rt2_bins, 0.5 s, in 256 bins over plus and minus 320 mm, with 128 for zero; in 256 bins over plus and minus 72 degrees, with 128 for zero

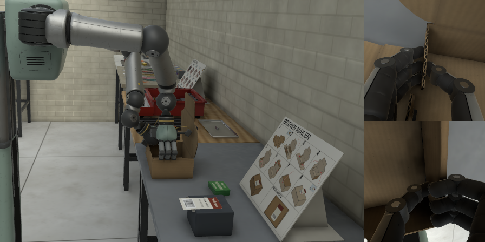R 498 -95 854, 1 -21 -98, -2 -98 21, 0, tips 0 4 143, 23 14 106, 0 15 106, -23 15 106. L 555 115 835, 78 7 -62, 10 -100 0, 0, tips 0 7 144, 23 -7 148, 0 -8 146, -23 -8 146. Base. Camera 254 -1652 1415, 18 95 -24, 98 -17 5

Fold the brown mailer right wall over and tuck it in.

0 128 130 128 128 128 128 255 128 127 128 128 128 129 128 127 128 128 127 129 128 128 128 128 128 128 255 128 128 128 128 128 128 128 128 128 128 128 128 128 128 128
